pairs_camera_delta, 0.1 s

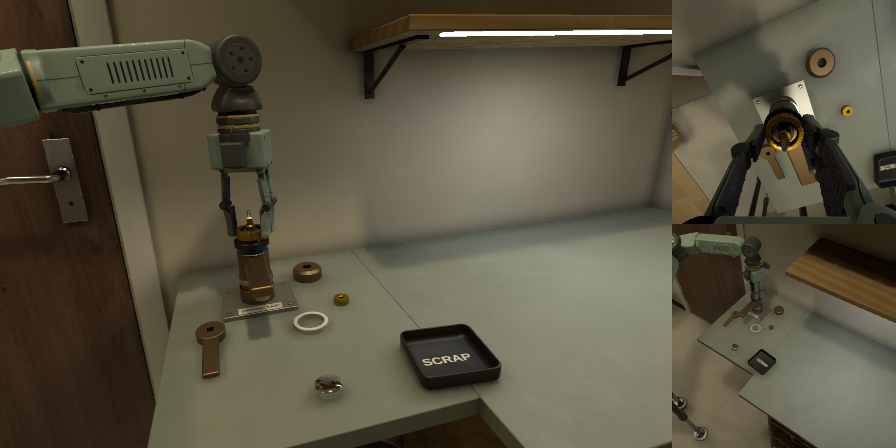R -140 0 665, 4 95 31, 100 -1 -9, 45. Camera 339, -4 -95 -31

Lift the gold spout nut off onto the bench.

position x=+1 y=-1 z=+0 rotation rx=-1.0 ry=-30.3 rz=-9.5 grip=-6
